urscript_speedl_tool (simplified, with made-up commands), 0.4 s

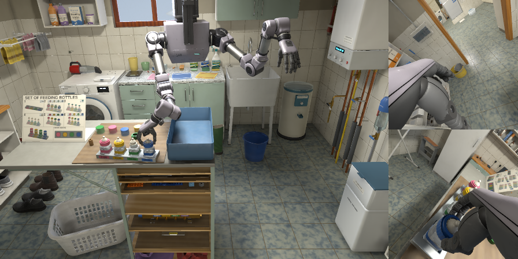R -277 741 1268, 1 100 0, -100 1 -3, 48, tips 14 14 124, 23 77 125, 5 77 125, -12 43 56, -28 40 51. L 453 380 1379, 0 100 0, -16 0 99, 96, tips 15 12 123, 26 -105 124, 5 -106 125, -16 -106 122, -40 -102 103. Base. Camera 851, -1 47 88, 100 3 0

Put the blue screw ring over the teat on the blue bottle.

right: speedl(in_tool([-0.003, 0.002, -0.001, -0.01, 0.00, 1.01]), a=5)
right: rq_move(128)
right: set_thumb([-0.012, -0.058, 0.010])
right: set_index([0.002, 0.030, 0.003])
right: set_middle([0.000, 0.028, 0.006])
right: set_ring([0.000, 0.000, 0.000])
right: set_little([0.000, 0.000, 0.000])
left: speedl(in_tool([0.000, 0.000, 0.000, 0.00, 0.00, 0.00]), a=5)
left: rq_move(0)
left: set_thumb([0.000, 0.000, 0.000])
left: set_index([0.000, 0.000, 0.000])
left: set_middle([0.000, 0.000, 0.000])
left: set_ring([0.000, 0.000, 0.000])
left: set_little([0.000, 0.000, 0.000])
set_base([0.000, 0.000, 0.000])
